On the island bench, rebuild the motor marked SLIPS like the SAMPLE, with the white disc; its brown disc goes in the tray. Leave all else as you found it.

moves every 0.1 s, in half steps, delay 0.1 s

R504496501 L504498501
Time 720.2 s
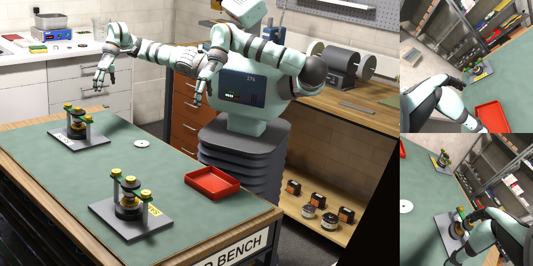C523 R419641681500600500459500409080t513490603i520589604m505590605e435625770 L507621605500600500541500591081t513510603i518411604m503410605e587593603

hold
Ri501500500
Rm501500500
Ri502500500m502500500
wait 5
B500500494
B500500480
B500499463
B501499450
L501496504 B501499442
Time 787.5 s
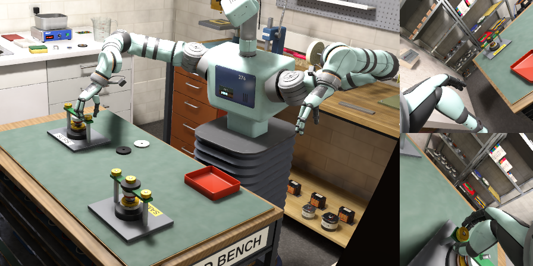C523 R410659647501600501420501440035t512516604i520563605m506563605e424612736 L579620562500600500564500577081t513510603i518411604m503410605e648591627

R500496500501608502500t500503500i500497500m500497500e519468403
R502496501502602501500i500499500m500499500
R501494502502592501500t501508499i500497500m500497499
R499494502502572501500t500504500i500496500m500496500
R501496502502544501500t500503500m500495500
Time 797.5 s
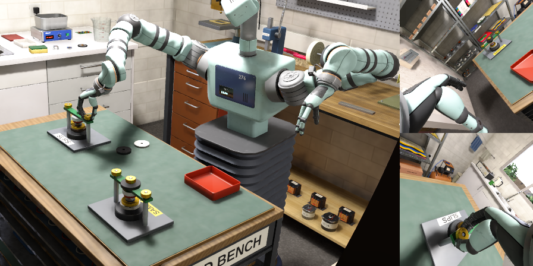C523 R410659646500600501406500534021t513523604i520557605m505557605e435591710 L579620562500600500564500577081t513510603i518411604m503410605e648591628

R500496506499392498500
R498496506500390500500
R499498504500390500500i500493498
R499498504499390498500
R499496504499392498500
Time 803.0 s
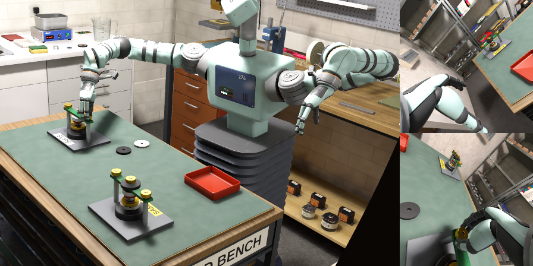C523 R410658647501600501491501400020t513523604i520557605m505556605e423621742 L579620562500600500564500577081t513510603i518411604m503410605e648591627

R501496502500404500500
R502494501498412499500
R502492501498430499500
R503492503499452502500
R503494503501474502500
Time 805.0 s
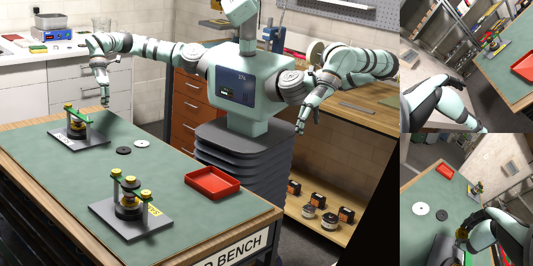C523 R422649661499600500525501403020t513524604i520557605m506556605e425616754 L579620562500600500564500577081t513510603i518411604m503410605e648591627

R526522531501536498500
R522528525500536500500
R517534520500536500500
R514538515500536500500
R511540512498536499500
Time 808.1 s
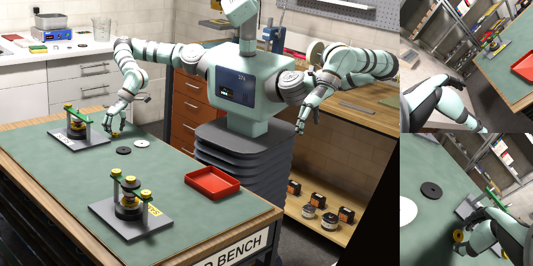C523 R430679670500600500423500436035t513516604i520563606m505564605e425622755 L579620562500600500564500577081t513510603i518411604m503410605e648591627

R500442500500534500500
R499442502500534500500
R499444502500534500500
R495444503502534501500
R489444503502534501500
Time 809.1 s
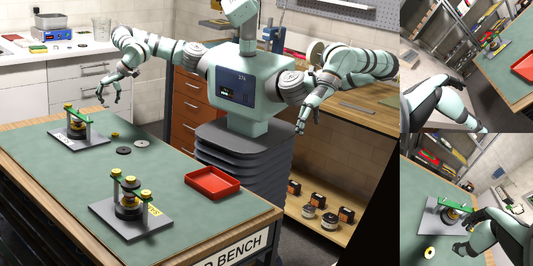C523 R423651670500600500400500497036t513515604i520564606m505564605e425607743 L579621562500600500564500577081t513510603i518411604m503410605e648591627

R448486507499532502500
R446490507499534502500
R448494507499534502500
R448498505499534502500
R448498505502534501500e503486476
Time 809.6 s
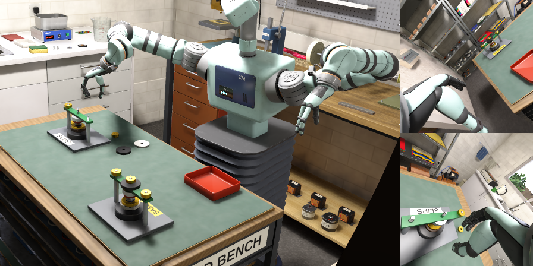C523 R409648671501600500404500529036t513515604i520564606m505564605e426604739 L579620562500600500564500577081t513510603i518411604m503410605e648591627

R448498507500534500500e505480470
R448496507499534502500e506480473
R448498507499532502500e505488470
R448500505499532502500e505492464
R457512504499534502500e503500461
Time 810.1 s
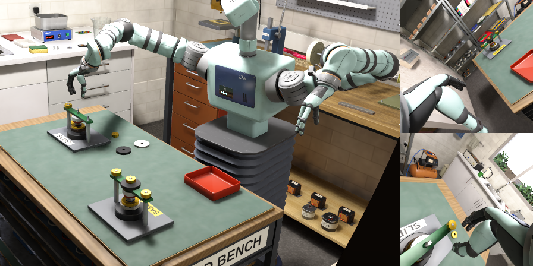C523 R394648672501600500419501558036t513515604i520564606m505564605e427600732 L579621562500600500564500577081t513510603i518411604m503410605e648591627

R467526505499532502500e502508465
R484530504499518502500e501506475
R497524503e500504487
R501510502
R503502503500500500500
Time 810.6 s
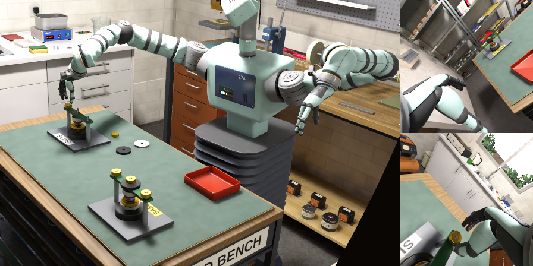C523 R386654672500600500433500574036t513515604i520564606m505564605e427600725 L579620562500600500564500577081t513510603i518411604m503410605e648591628

R501498502
hold
hold
R501504502
R499512502t500503500i500496500m500497500
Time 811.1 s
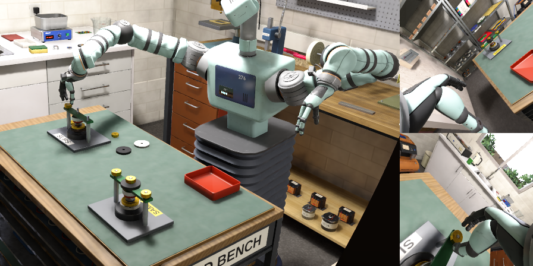C523 R386655672500600500433500574036t513515604i520564606m505564605e427601725 L579621562500600500564500577081t513510603i518411604m503410605e648591627

R499516502t500502500i500498500m500499500
R501518502t500507499i500496499m500497499
R501512502t500504500i500497500m500497500
Rt500505499i500496499
Rt500500501i500499500m500499500
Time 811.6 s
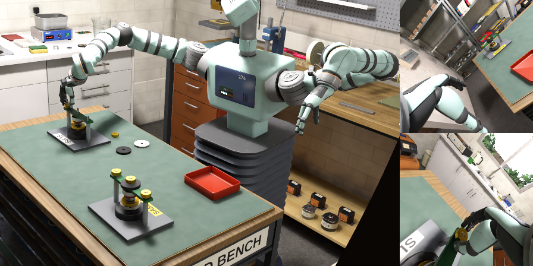C523 R386659672500600501433500574028t513520604i520560605m505561605e427603724 L579621562500600500564500577081t513510603i518411604m503410605e648591627

Rt500501500i500499500
Rt500506499i499498500m500498499
Rt501513497i499494499m500494499
Rt501514496i499493498m500493498
Rt501514496i500493498
Rm500495498
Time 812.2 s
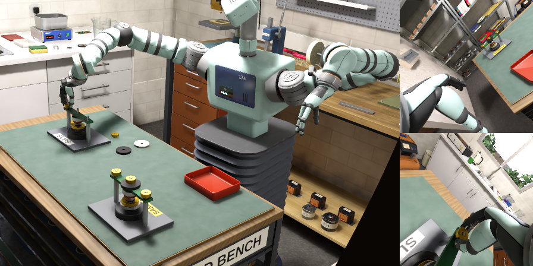C523 R386659672500600500433500574021t513523604i520556605m505557604e427603724 L579621562500600500564500577081t513510603i518411604m503410605e648591627

Rm500495499
Ri499494499
hold
hold
R501496504500486500500
R501496504500472500500
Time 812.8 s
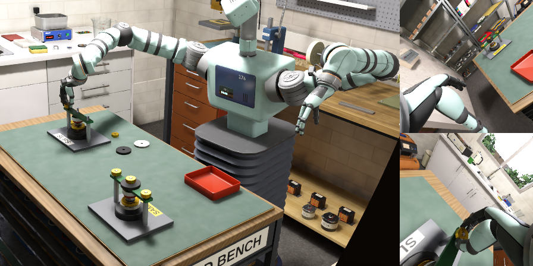C523 R386659672500600501432500573021t513523604i520556605m506556605e427603724 L579621562500600500564500577081t513510603i518411604m503410605e648591628

R501498504498460499500
R501496504498450499500
R501498504500438500500
R499498504500426500500
R501496504498412499500
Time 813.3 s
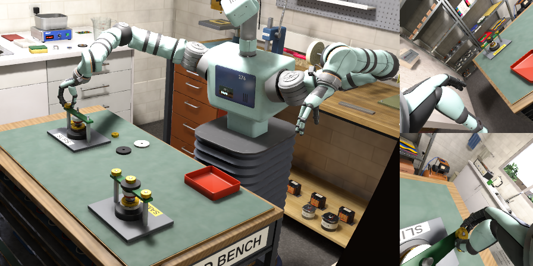C523 R386659672500600501406500534021t514523604i520556605m506556605e425605735 L579621562500600500564500577081t513510603i518411604m503410605e648591628

R501498504498400499500
R501498504498394499500
R501498504498394499500
R501498502500394500500
R501498502500392500500
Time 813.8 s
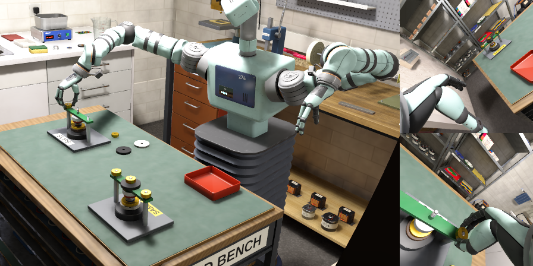C523 R386659673500600501418501443020t514523604i520557605m506556605e427608756 L579620562500600500564500577081t513510603i518411604m503410605e648591627

R499498502499394498500
R499496504499394498500
R499496502498394499500
R500498500498394499500t500511497i499491498m500494498
R500496500499400498500e481534419
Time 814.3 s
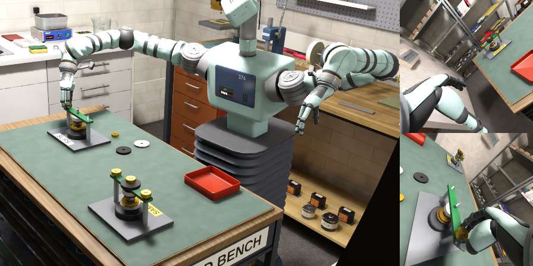C523 R386659673500600501504501400020t514524604i520557605m506557605e426613756 L579621562500600500564500577081t513510603i518411604m503410605e648591627

R502496501498410499500t500509498i499494498m500495498
R502496501498430499500t500503499i499498499m500498499e493534420
R502496501500450500500t500500499i500501500m500501500
R503498503502474501500t500499500i500502500m500502500e500516458
Rt500499500i500502500m500502500
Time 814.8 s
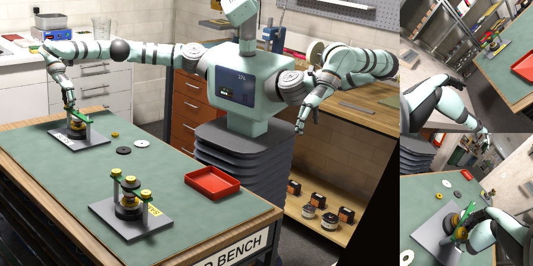C523 R386659673500600500566500425023t514522604i520558605m506557605e423621736 L579620562500600500564500577081t513510603i518411604m503410605e648591627

Rt500498500i500503500m500503500
R502496501500500500500t500496500i500504500m500505500
Rt499495500
Rm500502500
R501498502500504500500
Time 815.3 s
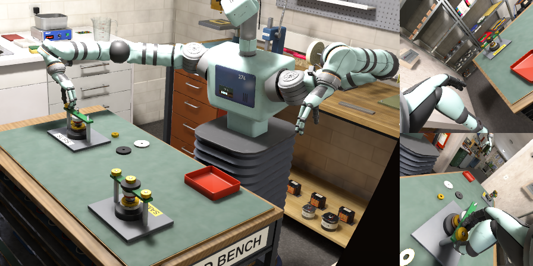C523 R386659673500600500567500425033t513517604i520563605m506563605e423622734 L579620562500600500564500577081t513510603i518411604m503410605e648591627

R501498502500520500500e500510521
R503496503500540500500
R503496505500564500500t500499501
R503496505500584500500
R503498503499598502500
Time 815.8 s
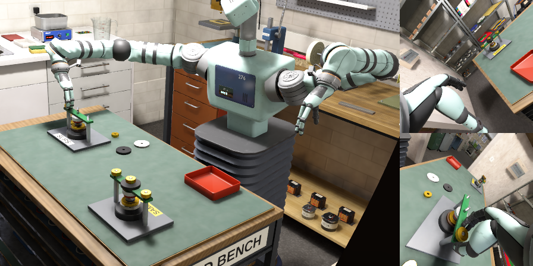C523 R386659673500600501526501403035t513516604i520563605m506563605e424622749 L579620562500600500564500577081t513510603i518411604m503410605e648591628

R504498501499606502500
R504498499498608501500
R502496499498608501500
R502496501498608499500
R502496501498608499500
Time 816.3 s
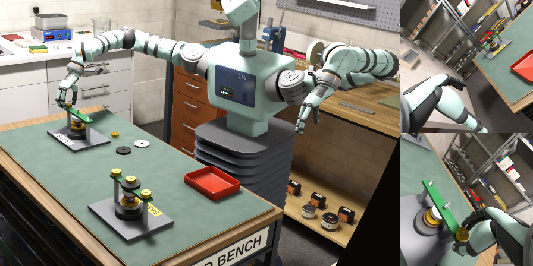C523 R387659673500600501439501421035t513516605i520563605m506563605e428614760 L579620562500600500564500577081t513510603i518411604m503410605e648591627

R500498500499610502500
R500498500499610502500
R500496500501610502500
R500496500502610501500t500503500i500497500m500498501
R502496501502602501500t500504499i500498500m500499500
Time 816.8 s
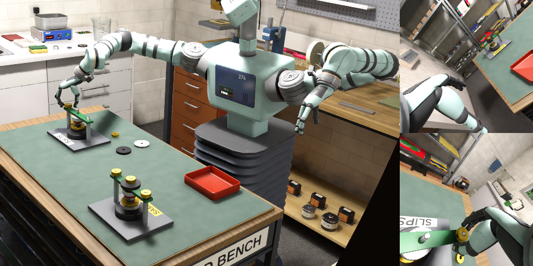C523 R386660672501600499401501513035t513516605i520563605m506563605e425613746 L579620562500600500564500577081t513510603i518411604m503410605e648591627

R502496501504592501500t500509498i499496499m500497499
R502496501504574501500t500504500i500496500m500496500
R501496502502548501500t500503500i500496500m500496500e510468447
R501496502500508500500t500497501i500497501m500496501
R501494504500470500500t500501500i499500500m500499500
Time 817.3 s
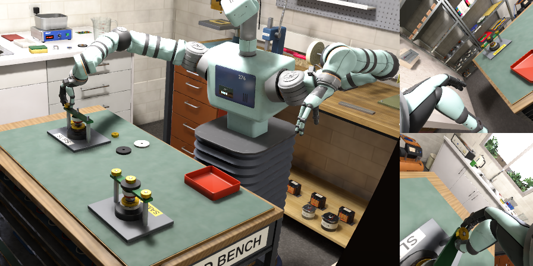C523 R386659672500600500429500571024t513522604i520558605m506559605e425608727 L579621562500600500564500577081t513510603i518411604m503410605e648591627

R501496504501438498500t500505499i499498499m500498499
R501498502501416498500t501510498i499496499m499496498
R501498502498402499500t501512497i500494499m499495498e502512582
R501498502498396499500t501512497i500494499m500495498
R501498504500392500500i500494498
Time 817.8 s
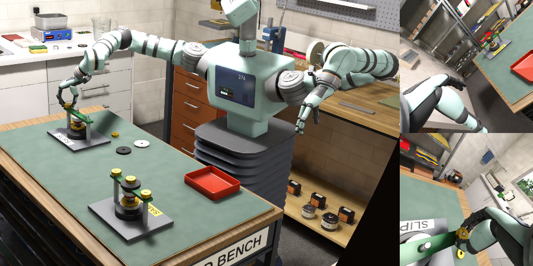C523 R387659672500600500400500507021t513524604i520557605m505557605e425610742 L579620562500600500564500577081t513510603i518411604m503410605e648591627

R501496504500390500500t501513497i499492498m500493498
R501498502499390498500
R501498502499390498500
R499496502498392499500
R499496502498392499500
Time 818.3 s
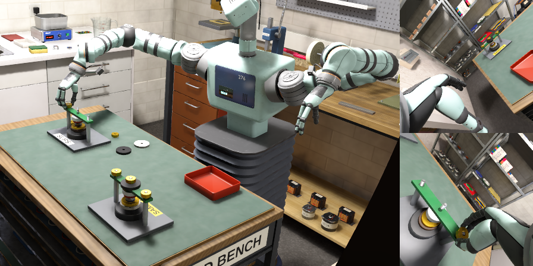C523 R386659673499600501452501412020t513524604i520558605m505557605e428612760 L579620562500600500564500577081t513510603i518411604m503410605e648591627

R499498502499392498500
R499498502499392498500
R502498501499396498500
R502496501498408499500t501509497i499493498m500495498
R502496501500428500500t500503499i500498499m500498499e493524414
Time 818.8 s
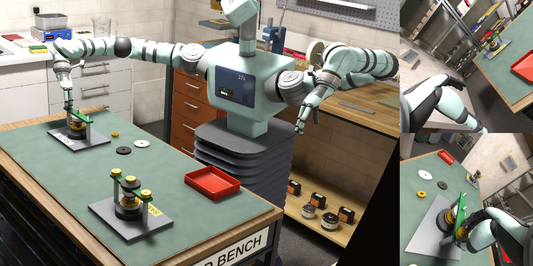C523 R386659673500600500539500408020t513524604i520558605m505556605e424620748 L579620562500600500564500577081t513510603i518411604m503410605e648591627

R502496501502448501500t500499500i500501500m500501500
R503496503502472501500t500499500i500501500m500501500e499512454
Rt500498500i500502500m500502500
R501498502t500498500i500503500m500503500
R501498502500500500500t500494500i500505500m500506500
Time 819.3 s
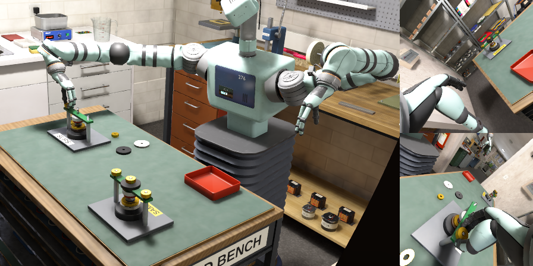C523 R386659673500600500566500425025t513522604i520560605m505559605e423624734 L579620562500600500564500577081t513510603i518411604m503410605e648591628

Rm500506500
Ri500501500m500503500
R502498501500506500500
R504498501500524500500m500499500e500512527
R503496503500544500500t500499500
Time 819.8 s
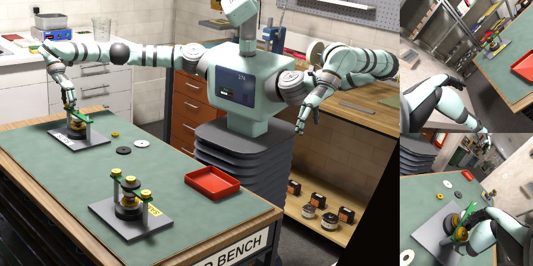C523 R386659672500600500563500422034t513517604i520563605m505564605e423625735 L579621562500600500564500577081t513510603i518411604m503410605e648591627

R501496504500568500500
R501496504500586500500
R503496503499600502500
R504498501499606502500
R504496499498608501500
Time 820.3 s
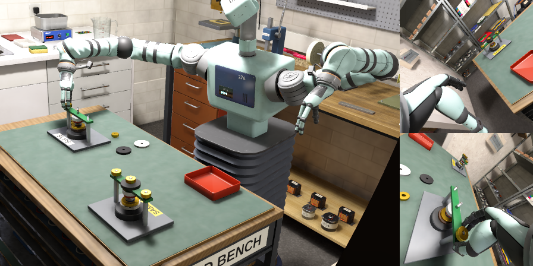C523 R386659673500600502492502400034t513516604i520563605m505563605e425623754 L579620562500600500564500577081t513510603i518411604m503410605e648591627

R504496499498608501500
R504496499498608499500
R502496501498610499500
R500498500499610502500
R500496500499610502500
